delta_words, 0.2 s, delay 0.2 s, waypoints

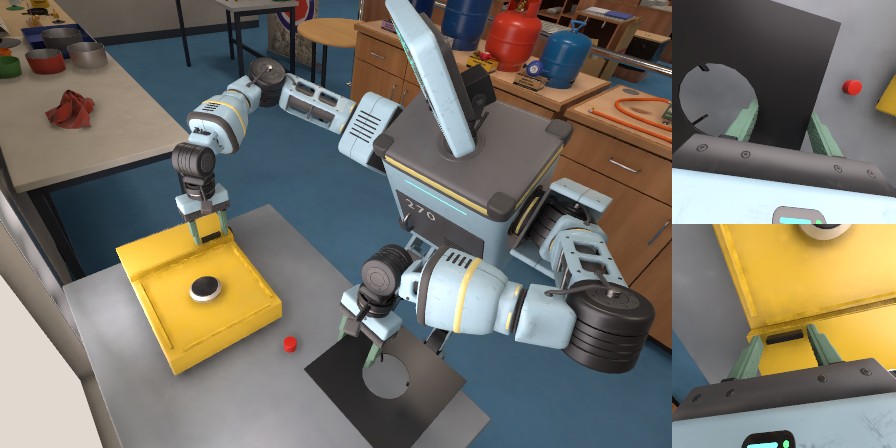R -268 682 715, 6 99 -9, -79 -1 -61, 62. L 93 682 411, -15 98 -13, -69 -1 73, 64. Base. Camera 792, 5 66 75, 100 -8 0

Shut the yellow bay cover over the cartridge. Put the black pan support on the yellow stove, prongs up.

R right 7 up 42 near 2 tipnear 1 tipright 1 L left 13 up 32 away 22 tipaway 7 cw 5 tipleft 13 close 10 B500500500
